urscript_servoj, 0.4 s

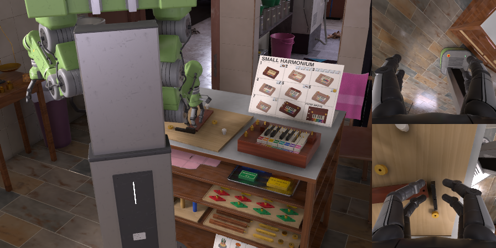R joints 24 -33 36 103 128 136 -37, 312 -304 851, -2 -1 -100, -79 62 0, 34, tips 19 -25 147, 18 25 147, -18 25 147, -18 -25 146. L joints 25 -35 90 61 71 -161 136, 398 349 1011, 0 0 -100, 0 -100 0, 126, tips 18 74 147, 18 -74 147, -18 -74 147, -18 74 147. Torso joints 772. Base. Camera -1388 -15 1715, 88 -13 -45, -16 -99 -4
servoj([0.4145, -0.5736, 0.6298, 1.7993, 2.2313, 2.3728, -0.6438]) # right
rq_move(187) # right
set_thumb([0.019, -0.025, 0.147]) # right
set_index([0.018, 0.025, 0.147]) # right
set_middle([-0.018, 0.025, 0.147]) # right
set_ring([-0.018, -0.025, 0.146]) # right
servoj([0.4445, -0.6040, 1.5772, 1.0723, 1.2386, -2.8020, 2.3652]) # left
rq_move(0) # left
set_thumb([0.018, 0.074, 0.147]) # left
set_index([0.018, -0.074, 0.147]) # left
set_middle([-0.018, -0.074, 0.147]) # left
set_ring([-0.018, 0.074, 0.147]) # left
set_torso([0.772])
set_base([0.000, 0.000, 0.0000])

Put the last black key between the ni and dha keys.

servoj([0.3497, -0.5574, 0.6086, 1.7990, 2.2675, 2.3423, -0.6232]) # right
rq_move(186) # right
set_base([0.000, 0.000, -0.0002])
